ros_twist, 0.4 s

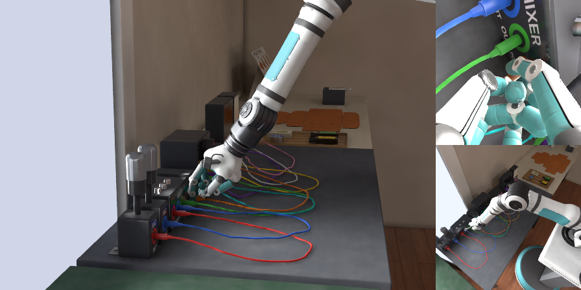R 751 186 41, 57 -1 -82, 25 -95 18, 16, tips 0 14 124, 11 -7 148, 5 14 148, 15 -11 103, 22 8 80. Base. Camera 407 1730 519, 18 -96 -21, -98 -19 0

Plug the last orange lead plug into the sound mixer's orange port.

twist: {linear: {x: 0.003, y: 0.000, z: 0.000}, angular: {x: 0.00, y: 0.00, z: 0.00}}
gripper: {position: 0.033}
thumb: {thumb_x: 0.000, thumb_y: 0.000, thumb_z: 0.003}
index: {index_x: 0.038, index_y: -0.023, index_z: 0.009}
middle: {middle_x: 0.029, middle_y: 0.037, middle_z: 0.008}
ring: {ring_x: 0.000, ring_y: 0.000, ring_z: 0.000}
little: {little_x: 0.000, little_y: 0.000, little_z: 0.000}
cmd_vel: {linear: {x: 0.000, y: 0.000}, angular: {z: 0.000}}
